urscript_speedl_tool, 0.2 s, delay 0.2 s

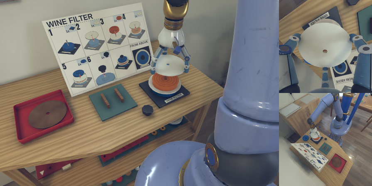R 109 394 560, 0 100 1, -90 0 44, 127, tips 0 -73 148, 61 35 148, -62 35 148. Base. Camera 526, 0 70 71, 100 0 0

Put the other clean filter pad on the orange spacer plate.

speedl(in_tool([0.001, -0.002, 0.013, 0.00, 0.00, 0.00]), a=5)
rq_move(53)
set_thumb([0.000, 0.000, 0.000])
set_index([0.000, 0.000, 0.000])
set_middle([0.000, 0.000, 0.000])
set_base([0.000, 0.000, 0.00])
